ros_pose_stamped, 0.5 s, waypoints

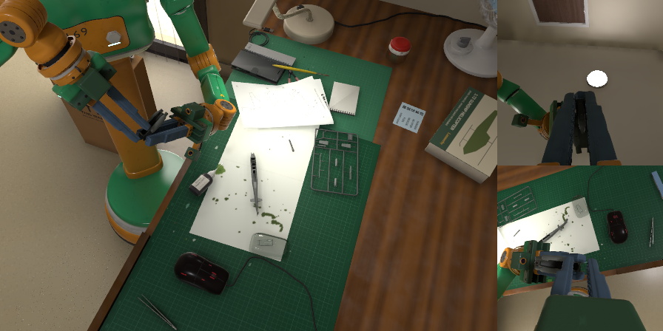R 432 15 348, 30 40 -87, 47 -85 -23, 16. L 427 28 312, 39 -75 54, 88 47 2, 12. Camera 875 7 898, -47 23 -85, 41 91 2
right_pose: {position: {x: 0.4317, y: 0.0147, z: 0.3477}, orientation: {x: -0.942, y: -0.214, z: -0.197, w: 0.168}}
right_gripper: {position: 0.0158}
left_pose: {position: {x: 0.4265, y: 0.0276, z: 0.3123}, orientation: {x: 0.256, y: 0.407, z: -0.446, w: 0.755}}
left_gripper: {position: 0.0118}

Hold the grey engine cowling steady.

right_pose: {position: {x: 0.4327, y: 0.0117, z: 0.3622}, orientation: {x: -0.942, y: -0.214, z: -0.197, w: 0.168}}
left_pose: {position: {x: 0.4288, y: 0.0218, z: 0.3109}, orientation: {x: 0.205, y: 0.322, z: -0.473, w: 0.794}}
left_gripper: {position: 0.0092}
